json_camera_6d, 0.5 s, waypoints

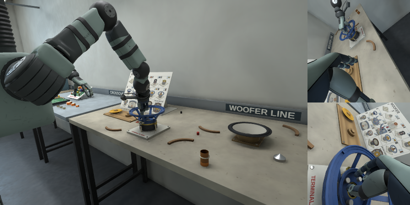R -56 65 882, 6 96 28, -2 -28 96, 11, tips 13 23 104, 13 56 106, 5 36 62, -8 34 55. L -433 -42 1063, 8 97 24, -92 -2 40, 81, tips 13 18 100, 17 -93 103, 3 -97 101, -11 -97 98. Base. Camera 351, -7 -97 -23
{"right": {"position": [-0.056, 0.065, 0.882], "rotation": [-0.998, 0.068, -0.006, -0.025, -0.281, 0.959], "gripper": 0.011, "thumb": [0.013, 0.023, 0.104], "index": [0.013, 0.056, 0.106], "middle": [0.005, 0.036, 0.062], "ring": [-0.008, 0.034, 0.055]}, "left": {"position": [-0.433, -0.042, 1.063], "rotation": [-0.391, 0.253, -0.885, -0.917, -0.023, 0.398], "gripper": 0.081, "thumb": [0.013, 0.018, 0.100], "index": [0.017, -0.093, 0.103], "middle": [0.003, -0.097, 0.101], "ring": [-0.011, -0.097, 0.098]}, "base": [0.000, 0.000, 0.000]}

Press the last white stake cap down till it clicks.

{"right": {"position": [-0.061, 0.006, 0.868], "rotation": [-0.998, 0.068, -0.007, -0.025, -0.280, 0.960], "gripper": 0.011, "thumb": [0.012, 0.023, 0.104], "index": [0.013, 0.056, 0.106], "middle": [0.005, 0.037, 0.061], "ring": [-0.008, 0.034, 0.055]}, "left": {"position": [-0.433, -0.042, 1.063], "rotation": [-0.391, 0.253, -0.885, -0.917, -0.023, 0.398], "gripper": 0.081, "thumb": [0.012, 0.017, 0.100], "index": [0.018, -0.097, 0.100], "middle": [0.003, -0.096, 0.101], "ring": [-0.011, -0.098, 0.098]}, "base": [0.000, 0.000, 0.000]}
